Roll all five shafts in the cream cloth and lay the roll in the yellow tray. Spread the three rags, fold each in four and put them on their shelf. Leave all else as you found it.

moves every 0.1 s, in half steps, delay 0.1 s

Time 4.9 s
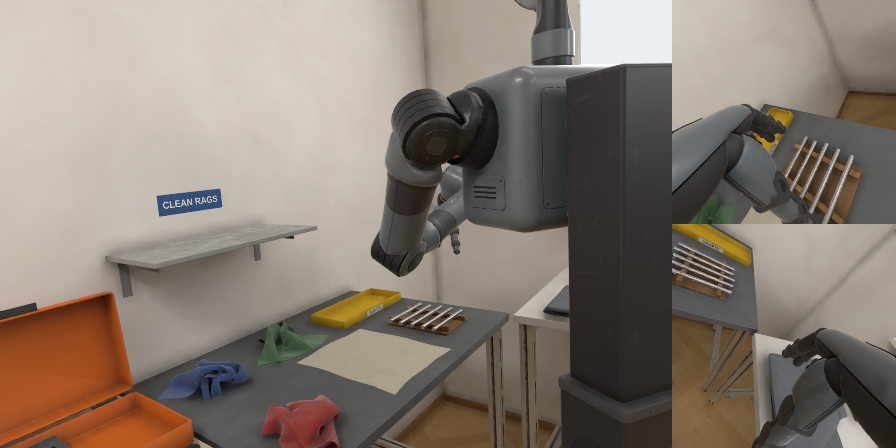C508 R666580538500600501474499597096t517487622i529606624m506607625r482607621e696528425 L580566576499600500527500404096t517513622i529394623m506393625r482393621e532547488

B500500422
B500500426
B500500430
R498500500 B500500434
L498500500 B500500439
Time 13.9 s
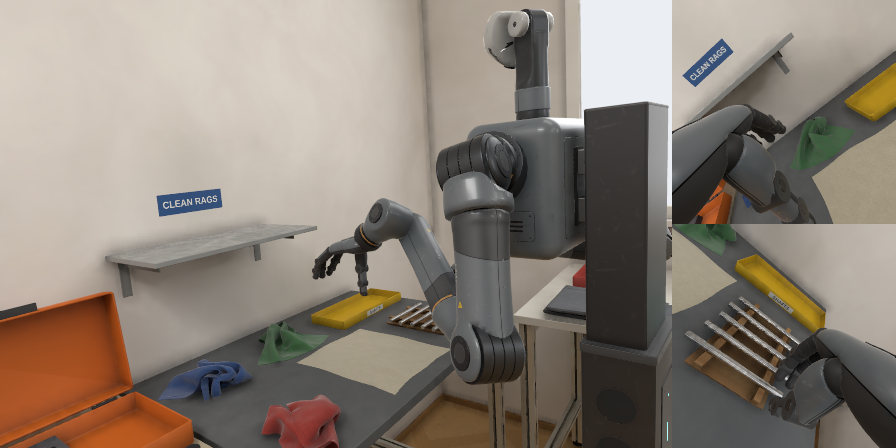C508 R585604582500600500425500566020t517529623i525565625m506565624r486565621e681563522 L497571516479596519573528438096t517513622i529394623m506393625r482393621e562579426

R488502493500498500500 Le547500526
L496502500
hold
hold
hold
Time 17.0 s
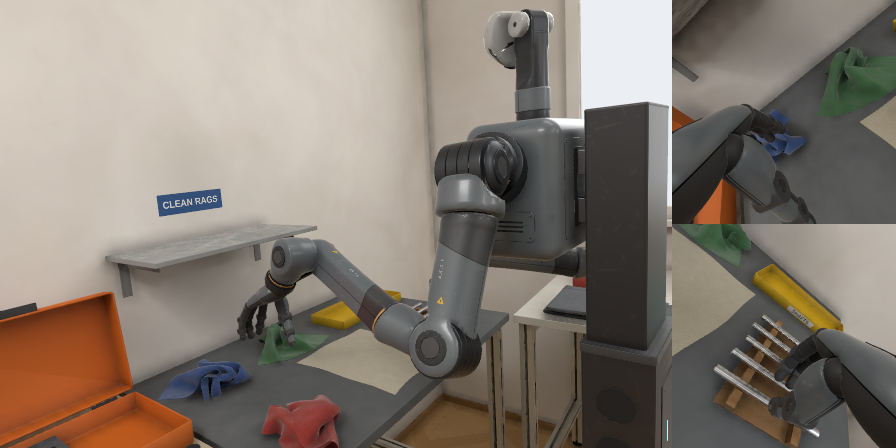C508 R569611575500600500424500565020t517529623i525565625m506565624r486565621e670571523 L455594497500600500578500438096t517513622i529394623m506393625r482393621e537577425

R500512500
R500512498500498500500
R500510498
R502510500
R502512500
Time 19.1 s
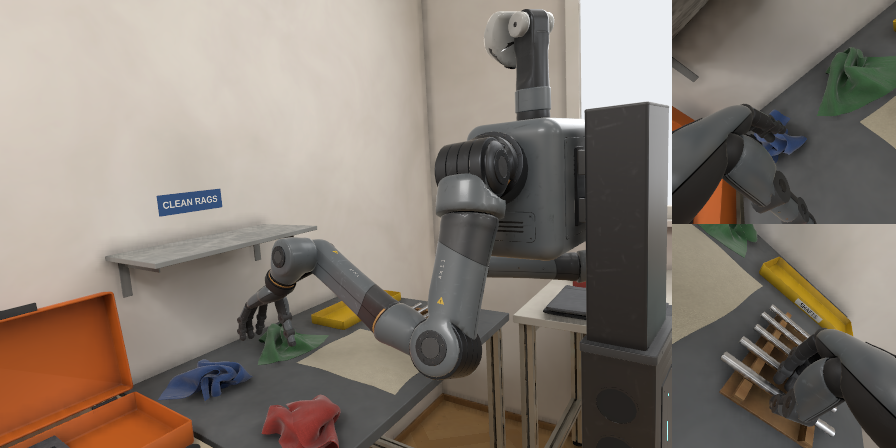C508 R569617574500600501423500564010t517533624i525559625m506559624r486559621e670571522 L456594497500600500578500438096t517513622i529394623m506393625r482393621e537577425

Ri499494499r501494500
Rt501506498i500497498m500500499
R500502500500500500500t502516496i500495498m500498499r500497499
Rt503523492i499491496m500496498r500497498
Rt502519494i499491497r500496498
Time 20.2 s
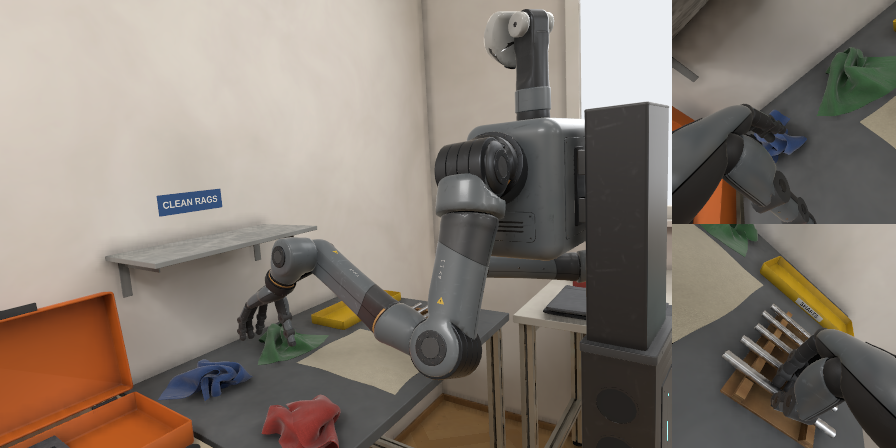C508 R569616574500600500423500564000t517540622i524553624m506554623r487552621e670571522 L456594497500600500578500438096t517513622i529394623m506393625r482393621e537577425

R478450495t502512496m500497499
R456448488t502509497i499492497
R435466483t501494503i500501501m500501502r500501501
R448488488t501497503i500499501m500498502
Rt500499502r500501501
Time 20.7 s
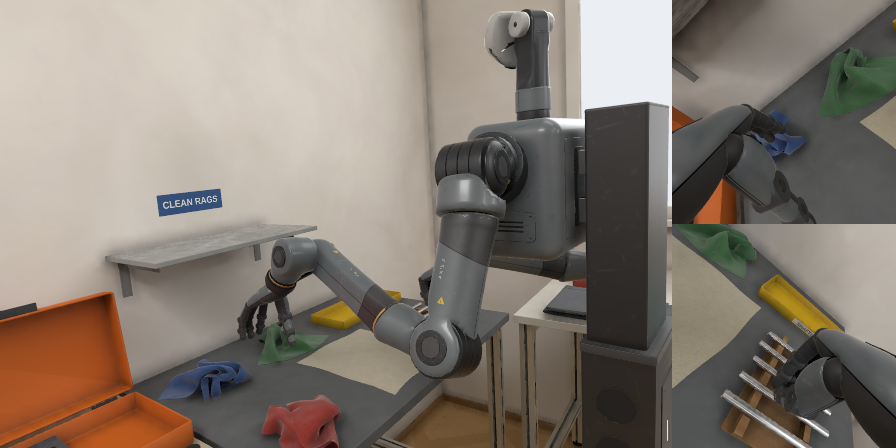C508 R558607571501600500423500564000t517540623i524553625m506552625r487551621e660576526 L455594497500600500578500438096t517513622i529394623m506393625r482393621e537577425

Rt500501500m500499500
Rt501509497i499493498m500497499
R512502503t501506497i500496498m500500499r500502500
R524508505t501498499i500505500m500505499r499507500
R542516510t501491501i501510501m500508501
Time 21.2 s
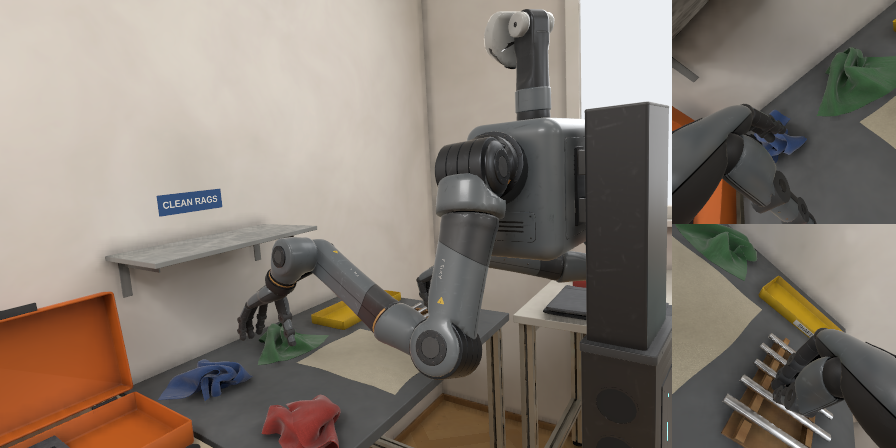C508 R561607572500600500423500564000t517541622i524553625m506553624r487554621e662575525 L455594497500600500578500438096t517513622i529394623m506393625r482393621e537577425

R556522512t500489501i501509500m500510501r499508500
R548526510i501506500r499507500
R524528505
R508522502500500500500r500502500
hold
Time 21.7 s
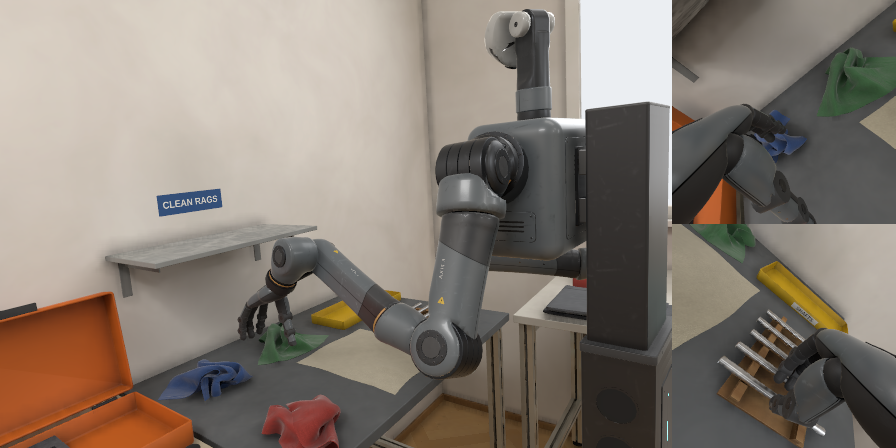C508 R570614574500600500423500564016t516531623i525562625m506563625r486563621e670571522 L456593497500600500578500438096t517513622i529394623m506393625r482393621e537577425

hold
hold
hold
R498504500
R498510500
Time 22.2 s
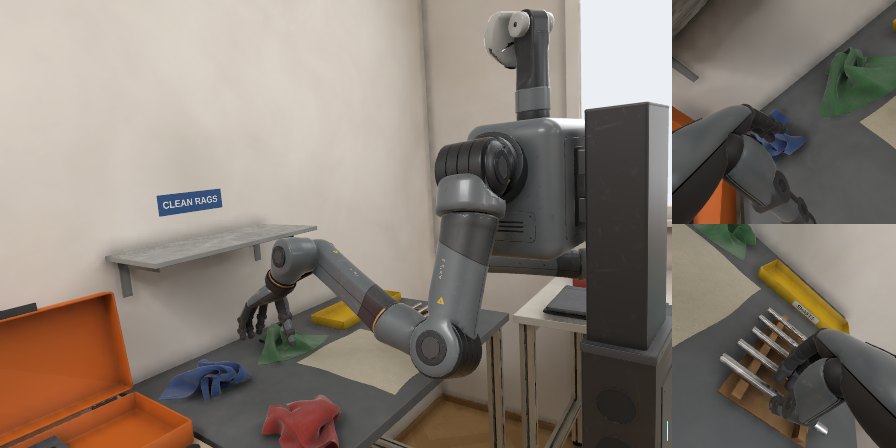C508 R570615574500600500423500564016t516531623i525563625m506563625r486563621e670571522 L456594497500600500578500438096t517513622i529394623m506393625r482393621e537577425

R498512498
R500510498
R502510500
R500510500
R498510500
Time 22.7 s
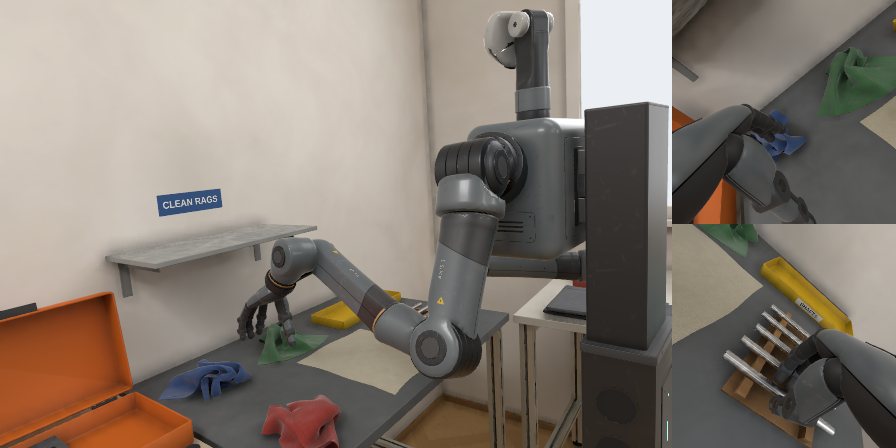C508 R570617574500600500423500564015t516531623i525563625m506562625r486563621e670571522 L456593497500600500578500438096t517513622i529394623m506393625r482393621e537577425

R498510500m500501500
R500510498
R500500500500500500500
R500500500498500500500m500503501
Rm500503501
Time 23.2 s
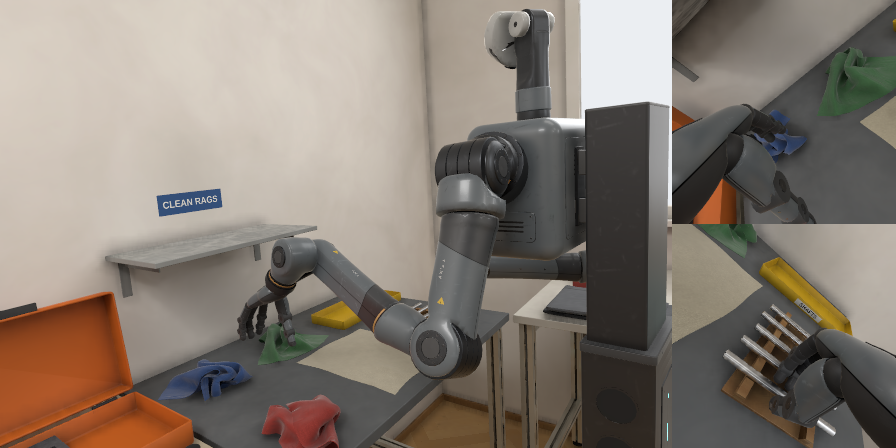C508 R569617574499600501423499564016t516530623i525563625m506562624r486563621e670571521 L455594497500600500578500438096t517513622i529394623m506393625r482393621e537577425

hold
hold
hold
hold
hold
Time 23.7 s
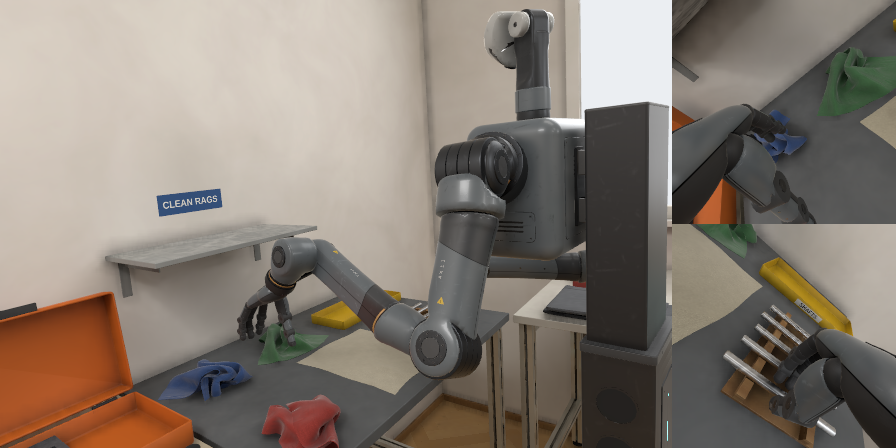C508 R569617574499600501423499564017t516530623i525563625m506564625r486563621e670571521 L456594497500600500578500438096t517513622i529394623m506393625r482393621e537577425

hold
Rm500499500
R502502498502500502500
R502502498504498506500
R502502498508498508500
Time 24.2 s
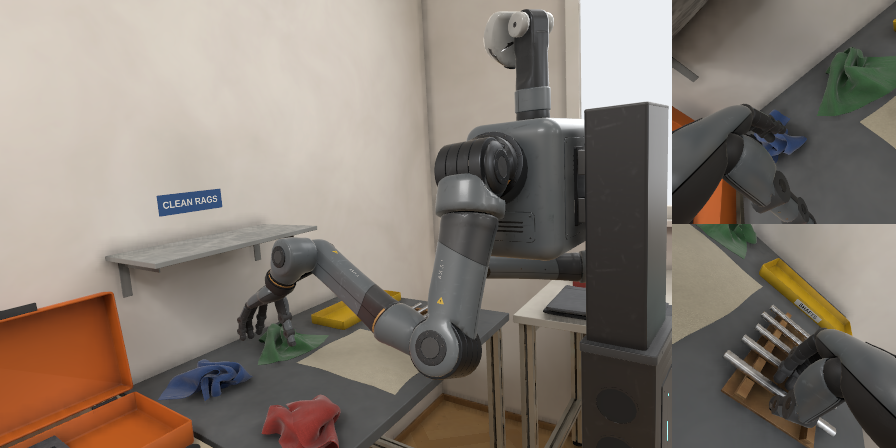C508 R570617574497600502423496563016t516530623i525563625m506563625r486563621e671570520 L455594497500600500578500438096t517513622i529394623m506393625r482393621e537577425

R504502498510500510500
R502502498509500512500
R502502498509500512500
R502504498509500514500
R502506498509500514500
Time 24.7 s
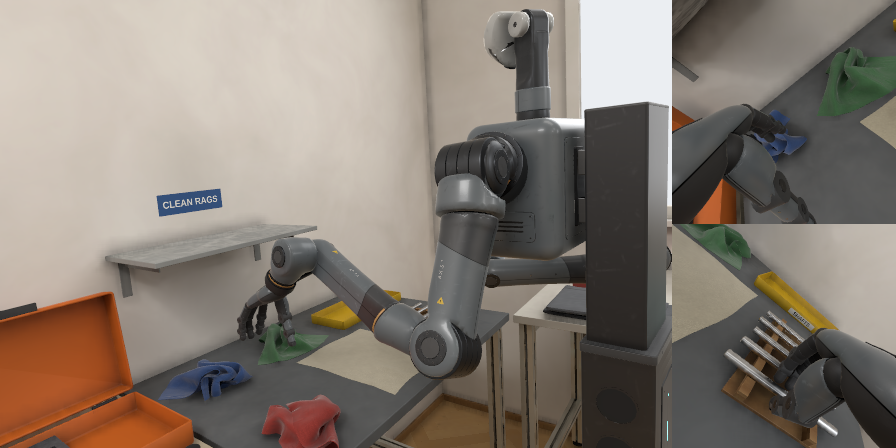C508 R570618574486598511424482562016t516530623i525563625m506563625r486563621e674568513 L455594497500600500578500438096t517513622i529394623m506393625r482393621e537577425

R502506498510500510500
R502506498508500508500
R502504498506500506500
hold
R500502500
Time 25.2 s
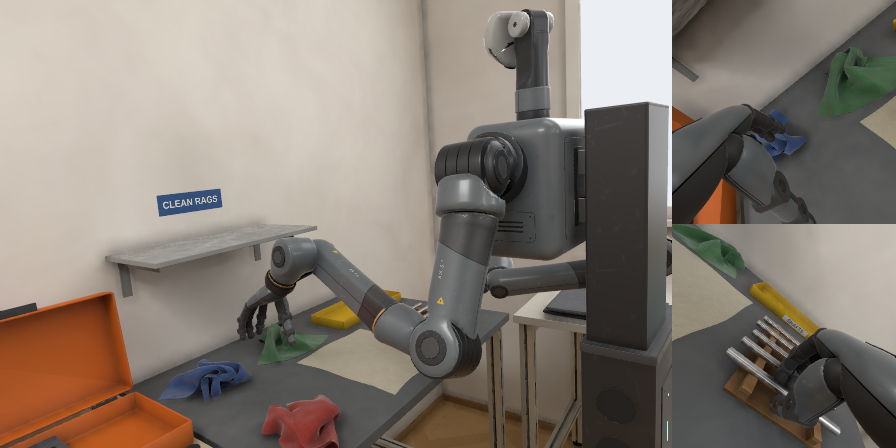C508 R570619574479596517426473561015t516531623i525563625m506563625r486563621e674566506 L455593497500600500578500438096t517513622i529394623m506393625r482393621e537577425

hold
Ri500498500m500498500r500499500
Rt500504501i499494500m500495500r500495500
Ri499494500m500494500
Rt500505500i500498499m500494500r500495500
Rt501503499i500496499m500499499r501493500
Rt502514495i499490497m500497498r501494499
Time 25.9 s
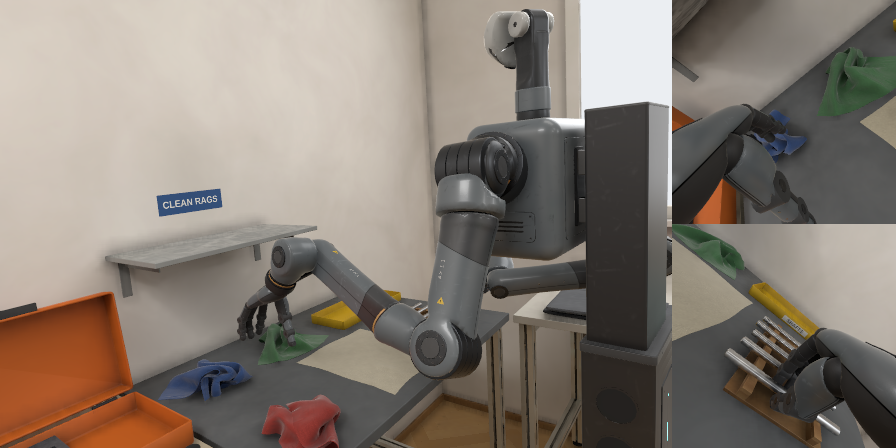C508 R570619574479596517425473561009t516533624i525559625m506558625r486558622e674566507 L455594497500600500578500438096t517513622i529394623m506393625r482393621e537577425

Rt503524490i499485494m500494496r500496498
Rt504530487i499483493m500492496r500494498
Rt504528488r500495498
hold
hold
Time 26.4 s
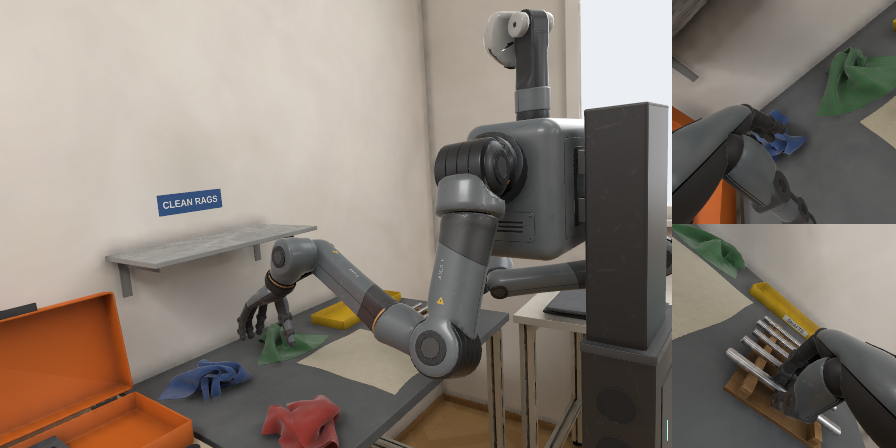C508 R570619574479596517425473561006t516535623i524557625m506558624r487557621e674566507 L455594497500600500578500438096t517513622i529394623m506393625r482393621e537577425

R500488500
R500474500
R500460500
R496452498
R481450487498500498500
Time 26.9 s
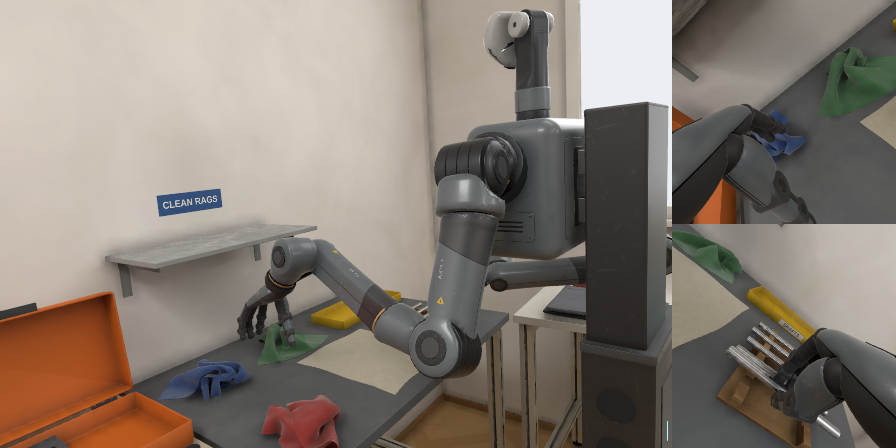C508 R570612574479596517426473561006t517535623i524557625m506557624r487557621e676565508 L456594497500600500578500438096t517513622i529394623m506393625r482393621e537577425

R461456474496500496500
R441474463494500492500
R430492455492500492500
R426500449492500492500
R426502447492500492500e435532521
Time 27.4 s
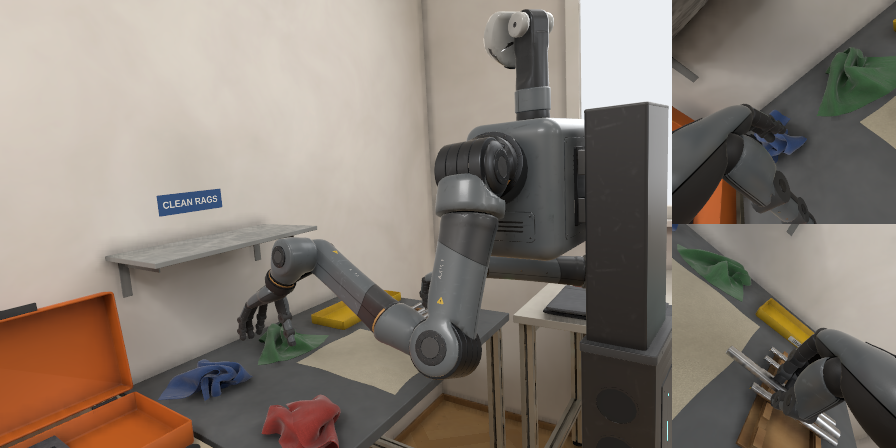C508 R555606563486598511424482563006t517535623i524557625m506557624r487557621e662574508 L455594497500600500578500438096t517513622i529394623m506393625r482393621e537577425

R426500449492500492500e442530558
R426502453492500492500e439528563
R428502453492500492500e431524563
R426500449492500492500e425518571
R426500449492500492500e419510575
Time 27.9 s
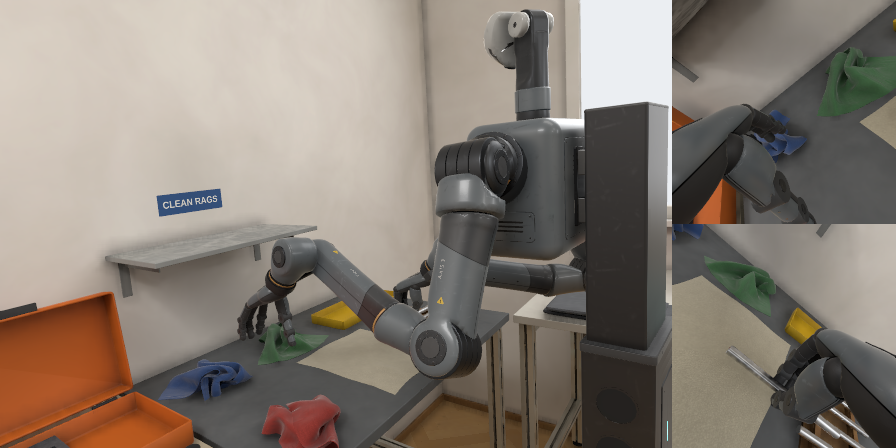C508 R535607549494600504423493564006t517535623i524557625m506557624r487557621e644581525 L456594497500600500578500438096t517513622i529394623m506393625r482393621e537577425

R428502451492500492500e413502572
R430502453492500492500e409494568
R432502455492502492500e409486560
R440510461494502494500e420482549
R451522468494500494500e438482539
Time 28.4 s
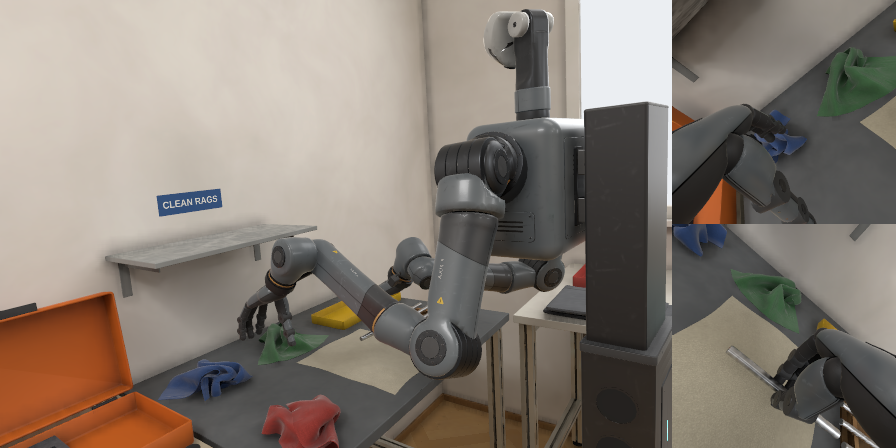C508 R516609535502600498424503565006t517535623i524557625m506557624r487557621e620578542 L455594497500600500578500438096t517513622i529394623m506393625r482393621e537577425

R473532483t503527488m500494497r500495498e465484533
R492536494e491492520
R500532500
R502522500
R500510500
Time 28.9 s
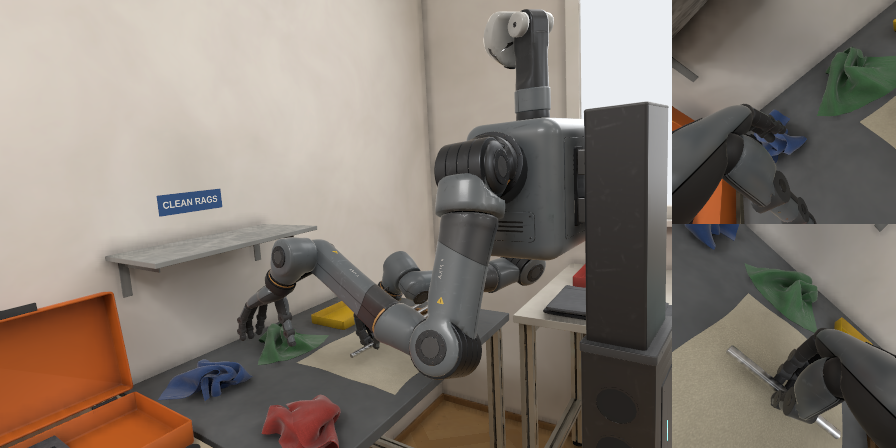C508 R513618533504600496424505564006t517536623i524557625m506558624r487557621e616577546 L456594497500600500578500438096t517513622i529394623m506393625r482393621e537577425

R500504500
hold
hold
hold
R502502498500498500500
R502506498500496500500
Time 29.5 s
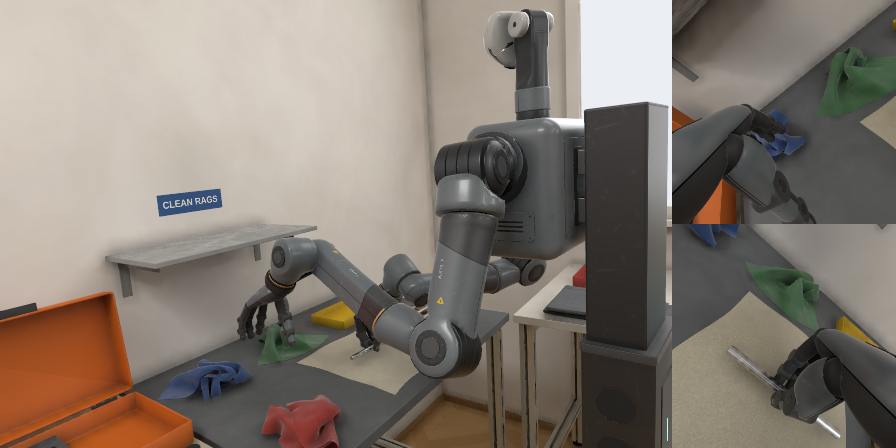C508 R513618533504600496423505564006t517536623i524557625m506558624r487557621e616577546 L455594497500600500578500438096t517513622i529394623m506393625r482393621e537577425

R502510498500494498500
R502510498500494498500
R502510500500496500500
R502510500
R502510500500498500500
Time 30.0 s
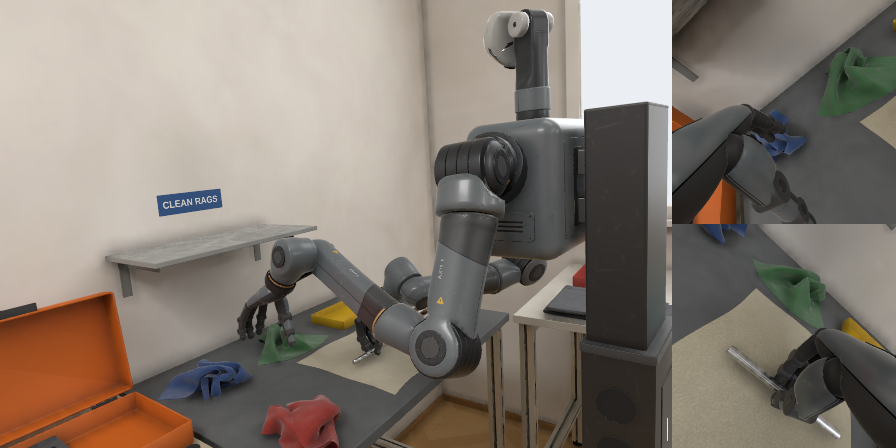C508 R513621533504600496421506561006t517536623i524557625m506558624r487557621e617577547 L455594497500600500578500438096t517513622i529394623m506393625r482393621e537577425

R500510500t504528488i499482493m500492497
R500498500
hold
R500500500
hold
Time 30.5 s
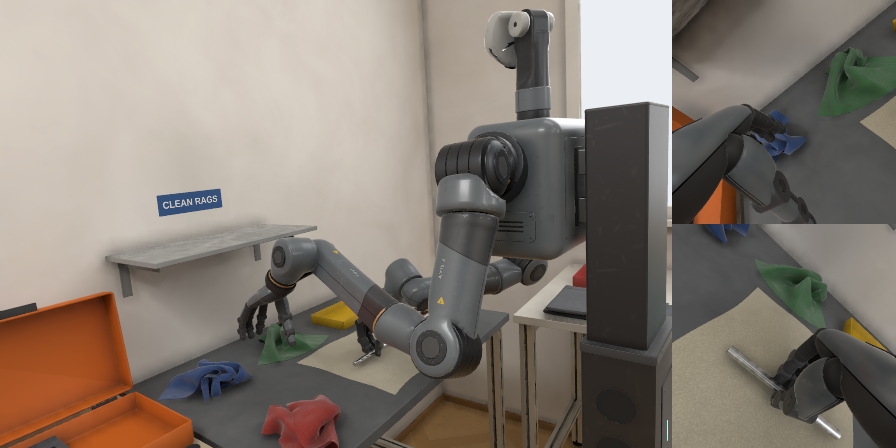C508 R513621532504600496420506560005t517535623i524557625m506557624r487556621e617577547 L455594497500600500578500438096t517513622i529394623m506393625r482393621e537577425

hold
hold
Rr500496498
Rt502519493i499489495m500496498r500500499
R500500500t501504498i500500498m500503499r500504500
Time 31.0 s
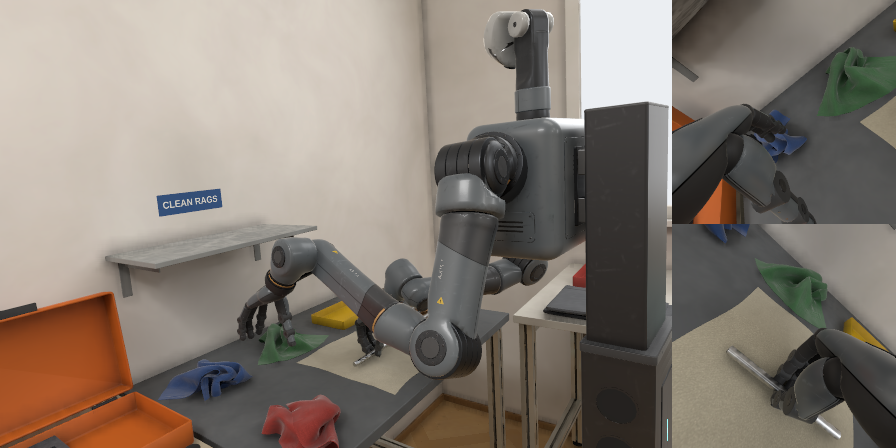C508 R513621532504600496420506560006t517535623i524557625m506557625r487557621e617577547 L455594497500600500578500438096t517513622i529394623m506393625r482393621e537577425

Rt500495500i501506500m500506500r500504500
Rt500494500i501506500m500506500r500505500
Ri500505500r500504500
Rm500501500
Ri500501500
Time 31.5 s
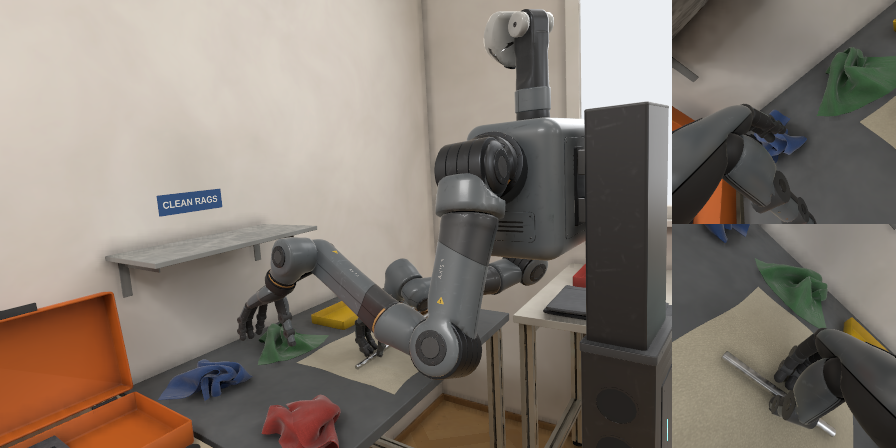C508 R513621532505600496420506560019t517529623i525564625m506564624r486564621e617577547 L455594497500600500578500438096t517513622i529394623m506393625r482393621e537577425

Rt500500501i500499500
Rt500501500
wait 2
R500482500
R502460502
R512442510502500502500
R527436523504500504500
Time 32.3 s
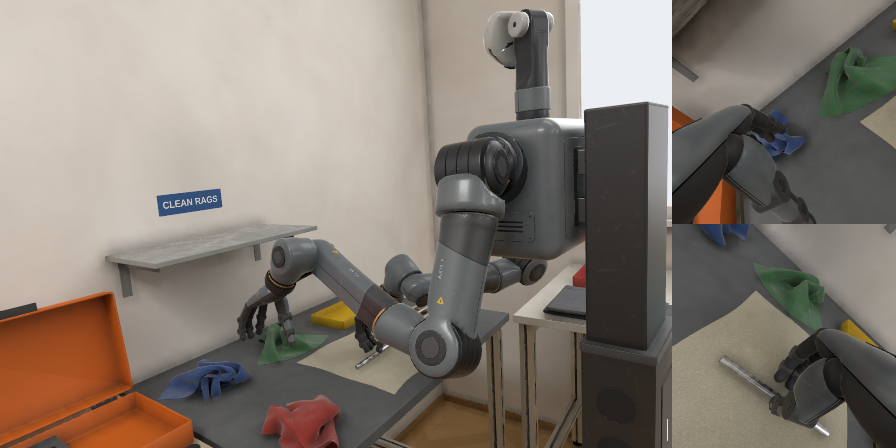C508 R513615533504600497420505560017t517530623i525563624m506564624r486564621e618576548 L455594497500600500578500438096t517513622i529394623m506393625r482393621e537577425

R548456544506502506500
R567484561508502508500e583492536
R577498569508502510500e601486536
R579498571508502510500e605480530
R579500569510502510500e605472524
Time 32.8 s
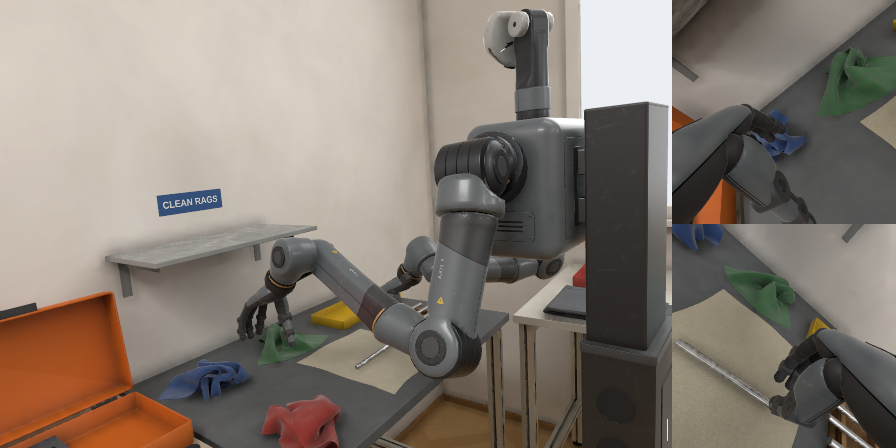C508 R529608548496600503421495561017t517530623i525563624m506564624r486564621e640574556 L455594497500600500578500438096t517513622i529394623m506393625r482393621e537577425

R577500569510502510500e603462520
R577500567510502510500e601454516
R577498567510502510500e600448512
R577500569509502512500e594442506
R575502569510502510500e588436500
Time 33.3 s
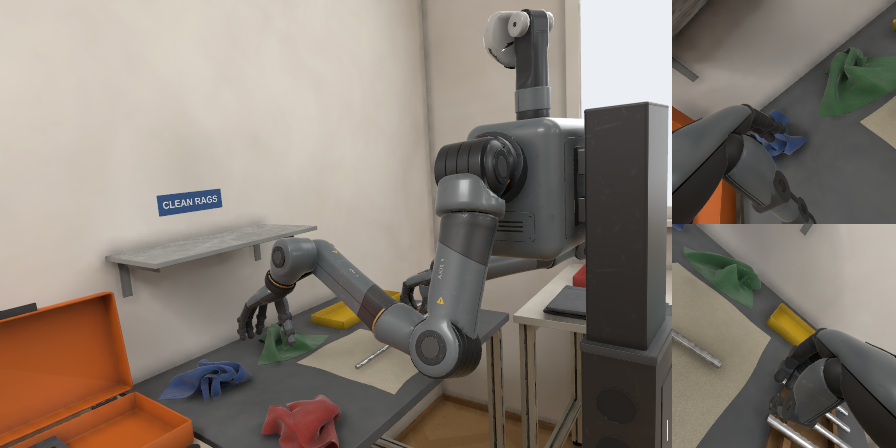C508 R550607567486598512424481562017t517530623i525563624m506564624r486564621e668560560 L456594497500600500578500438096t517513622i529394623m506393625r482393621e537577425

R569510563508502508500e572442493
R558520550506502508500e555458486
R533532529e527486483
R512534510502500502500e505506486
R500522502502500500500
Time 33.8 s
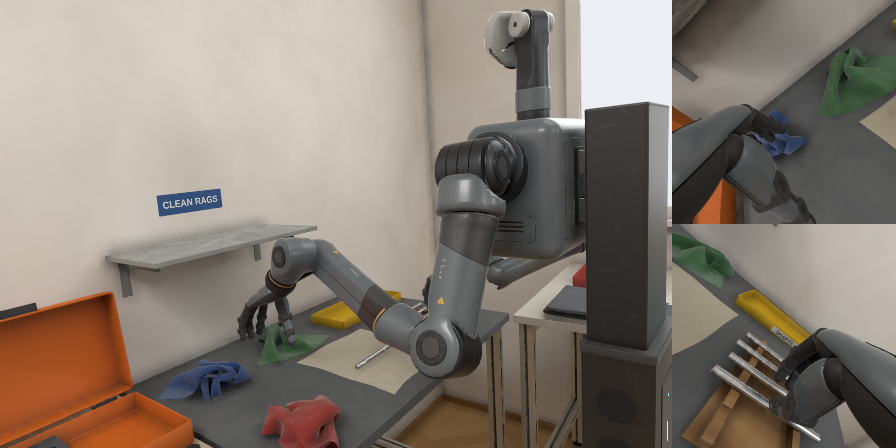C508 R564612580479596517426473561017t517530623i525563624m506564624r486564621e679552557 L456593497500600500578500438096t517513622i529394623m506393625r482393621e537577425

hold
hold
hold
R500502500
R500506500
R500510500
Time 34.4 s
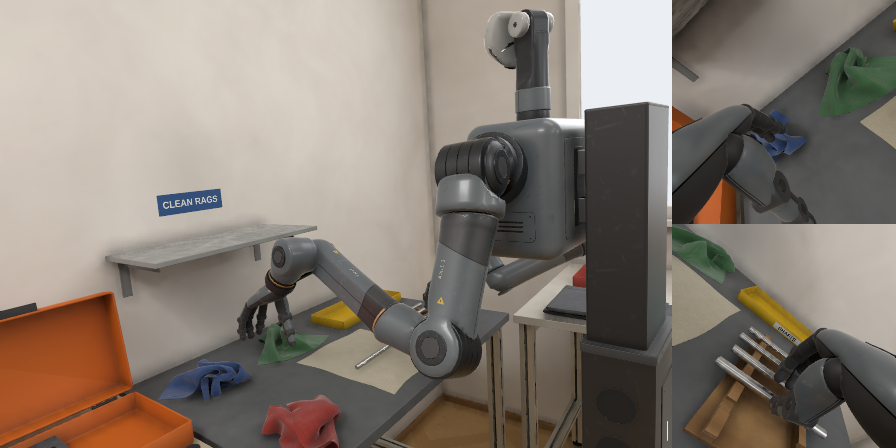C508 R564614580479596518426473561017t517530623i525563624m506564624r486564621e679553556 L456594497500600500578500438096t517513622i529394623m506393625r482393621e537577425

R500512500
R500512500
R500510500
R500510500
R500510500
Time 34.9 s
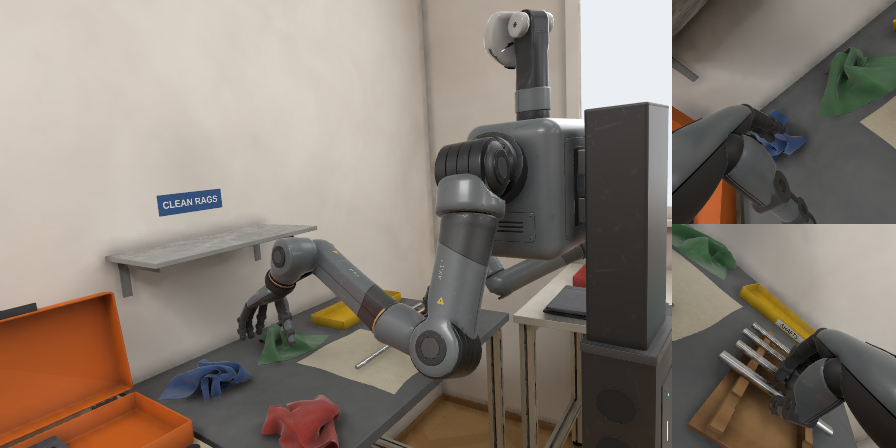C508 R563617580479596518426473561017t517530623i525563624m506564624r486564621e678554555 L455594497500600500578500438096t517513622i529394623m506393625r482393621e537577425

R500508500
R500504498500500502500
hold
R500500500
hold
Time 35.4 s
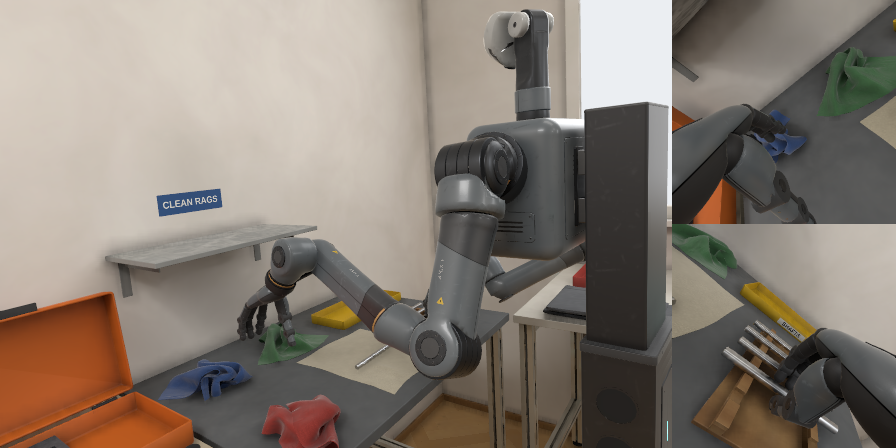C508 R563619580478596518426472561017t517530623i525563624m506564624r486564621e678555554 L456594497500600500578500438096t517513622i529394623m506393625r482393621e537577425

Rt500504500i500496500m500495500r500495500
hold
Ri500495500m500495500r500495500
Rt500499500i500495500m500495500r500495500
Ri500495500m500499500r500495500
Rt501506498i500498499m500499499
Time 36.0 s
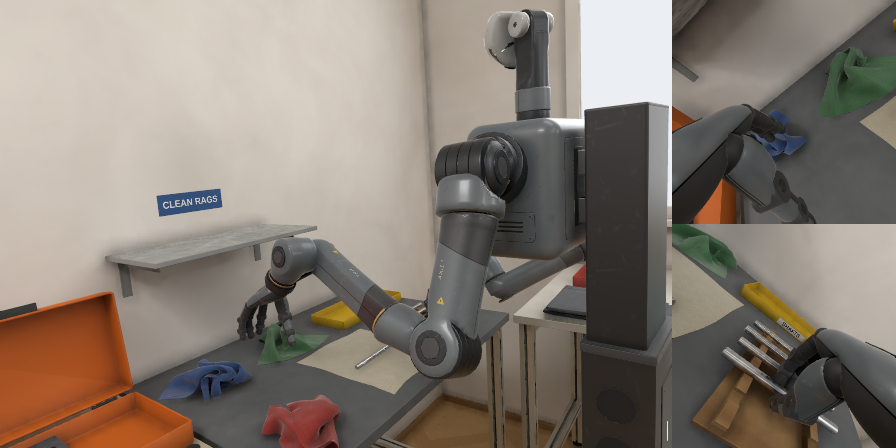C508 R563619580478596518426472561010t517532624i524558625m506558625r487557621e678555554 L455594497500600500578500438096t517513622i529394623m506393625r482393621e537577425

Rt502519494i500494497m500497498r500498499
Rt503528489i499488494m500494496r500496498
Rt503528489i499486494m500493497
hold
hold
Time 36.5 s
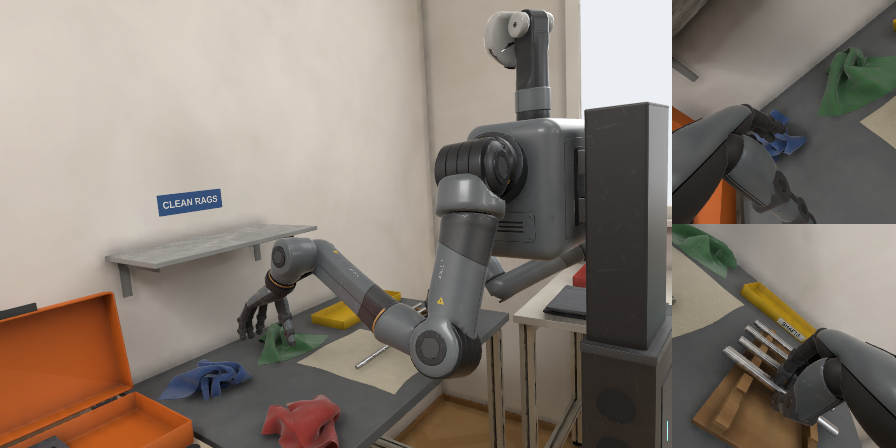C508 R563619580478596518426472561006t516535623i524557624m506557624r487557621e678555554 L456594497500600500578500438096t517513622i529394623m506393625r482393621e537577425

hold
R500486500
R500470500
R498456498
R492448496500500498500e499482524
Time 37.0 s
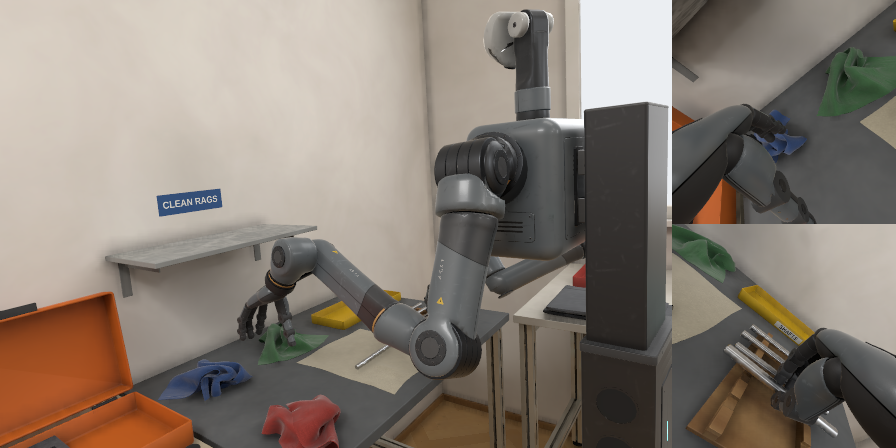C508 R563613580478596517426472561006t516535623i524557624m506557624r487556621e679553556 L455594497500600500578500438096t517513622i529394623m506393625r482393621e537577425

R471452483498500496500e479500527
R449464466494500494500e453526524
R430482451492500492500e429550517
R420494445492500490500e412560508
R418500442492500490500e404560502
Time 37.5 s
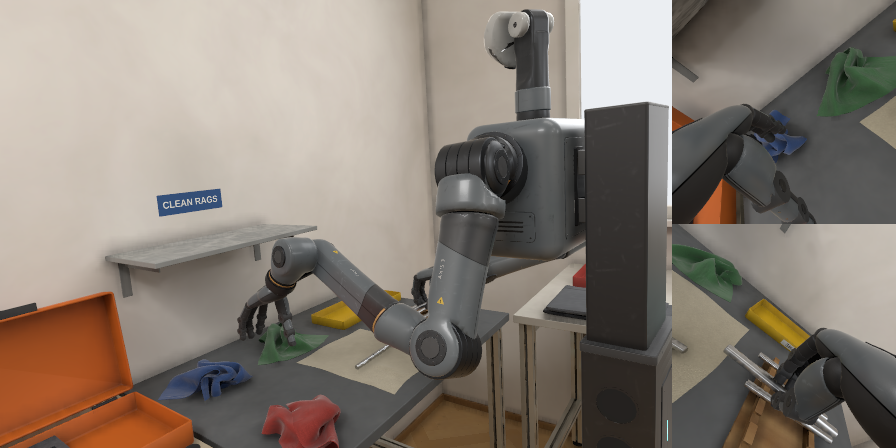C508 R549606570485598513425480563006t516535623i524557624m506557624r487556621e665561561 L455593497500600500578500438096t517513622i529394623m506393625r482393621e537577425

R418500442490498490500
R420500443490498490500
R420500443490500490500
R418500442492500490500
R418500442492500490500e395518484
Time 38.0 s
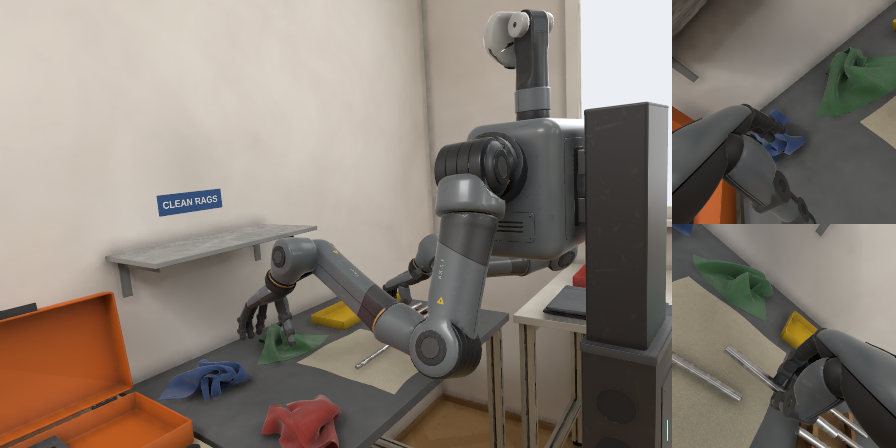C508 R525607552496600504423495563006t517535623i524557624m506557624r487556621e636573558 L455594497500600500578500438096t517513622i529394623m506393625r482393621e537577425

R420500443490500490500e399508482
R422502445490500492500e403502476
R430508451492498492500
R442514459494498494500e428490489
R463528474496500496500e456486506
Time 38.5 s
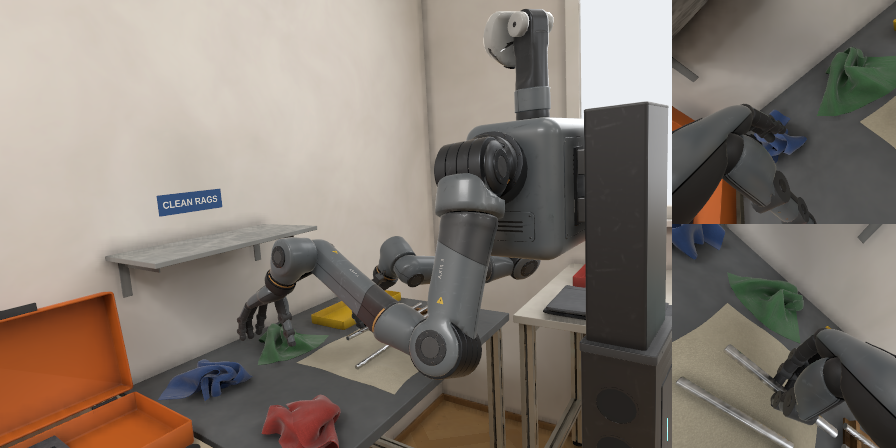C508 R507610539505600497422505562006t517535623i524557624m506557624r487556621e611573552 L455594497500600500578500438096t517513622i529394623m506393625r482393621e537577425

R484538489e484492507
R498536498e500500502
R502526500
hold
R500502500
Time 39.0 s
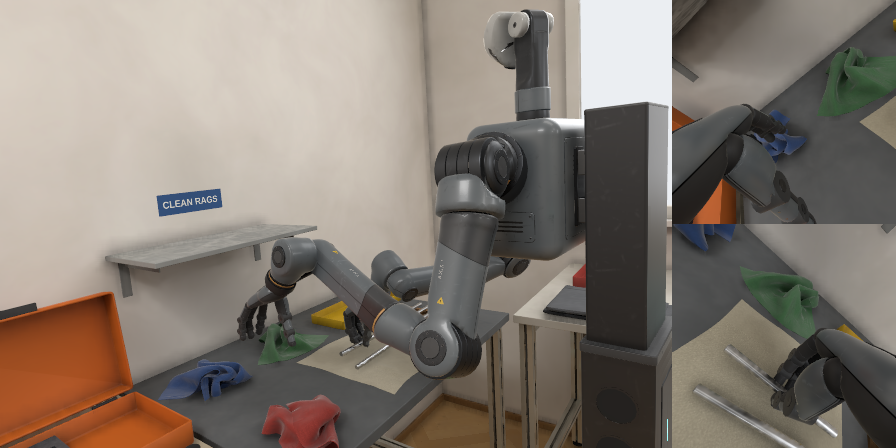C508 R506617538505600496422506563006t517535623i524557624m506557624r487556621e609572553 L455594497500600500578500438096t517513622i529394623m506393625r482393621e537577425

hold
hold
R502500500
R502504498
R502508498
R504508496
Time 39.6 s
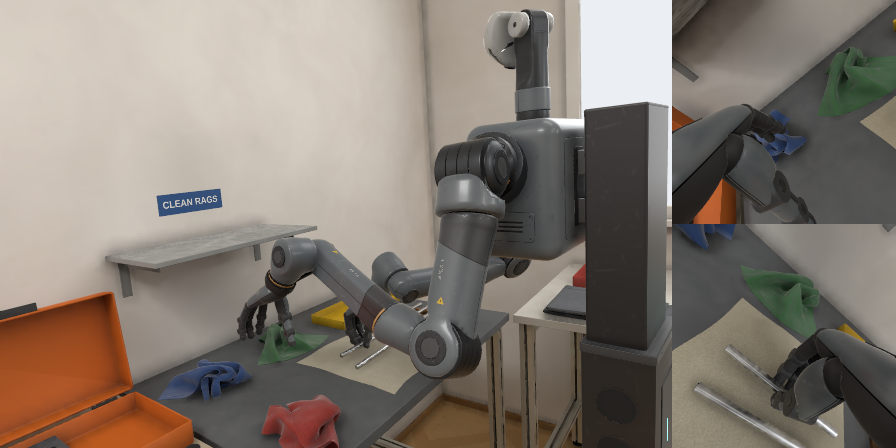C508 R506618538505600496422506563006t517535623i524557624m506557624r487556621e610573553 L455594497500600500578500438096t517513622i529394623m506393625r482393621e537577425

R504508496
R502510498
R502510500
R502510500
R500510500
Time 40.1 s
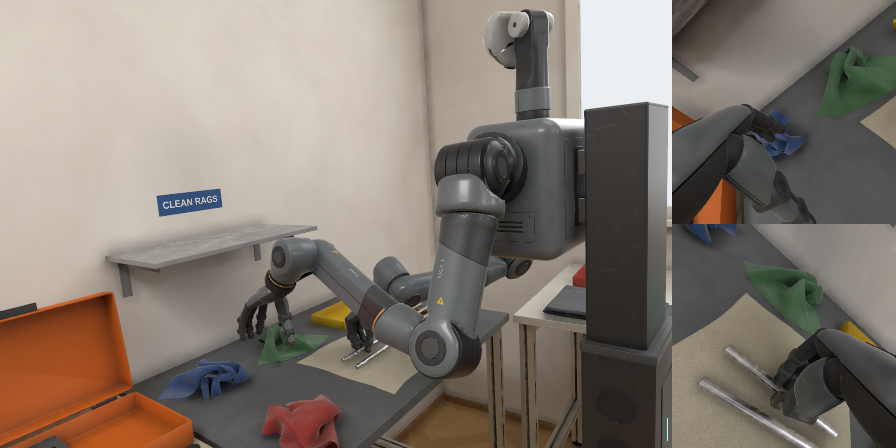C508 R507621537505600496422506563006t517535623i524557624m506557624r487556621e610573552 L455594497500600500578500438096t517513622i529394623m506393625r482393621e537577425

R500510500
R500498500t504527489i499485494m500492497
hold
hold
hold
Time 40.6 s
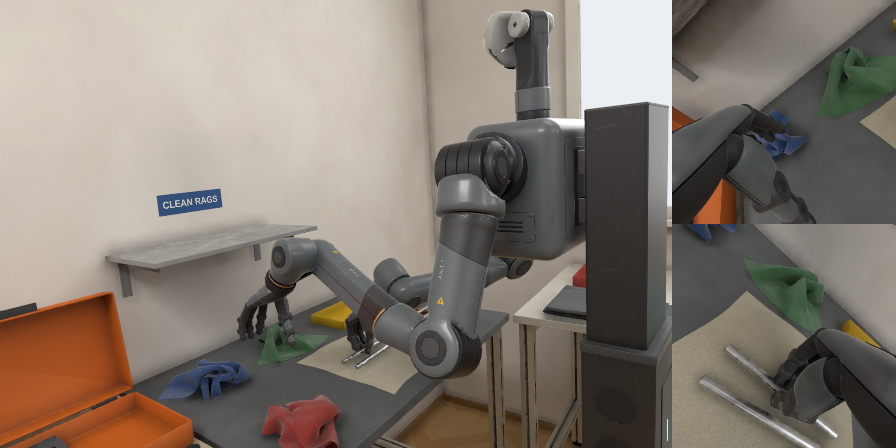C508 R507621537505600496422506563006t517535623i524558624m506557624r487556621e610573552 L455594497500600500578500438096t517513622i529394623m506393625r482393621e537577425

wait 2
R500500500i499484493m500492496
Rt503523491i499487495m500494497r500497499
Rt501510497i500495498m500500499r500502499
Rt500498500i500504500m500505500r499507500
Rt500495500i501506500m500506500r499507500
Rt500495500i501506500m500505500
Rm500502500
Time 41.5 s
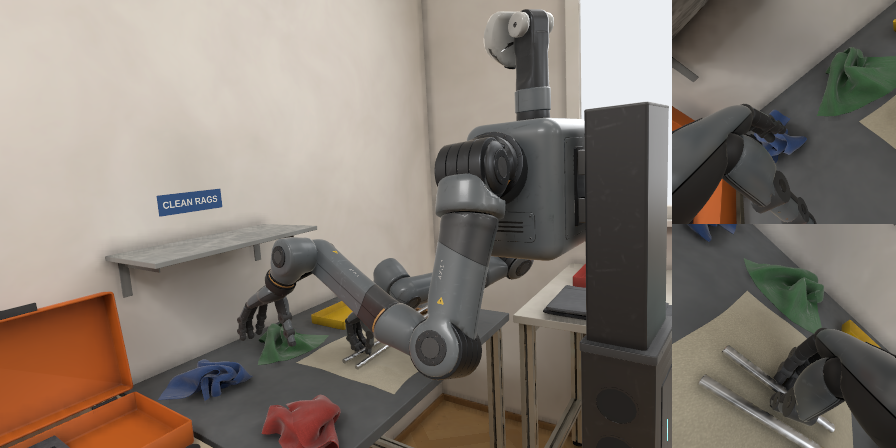C508 R507621537505600496422506563016t517531623i525562624m506563624r486563621e610573552 L455594497500600500578500438096t517513622i529394623m506393625r482393621e537577425

hold
Ri500502501
hold
hold
R500486500
R502466502
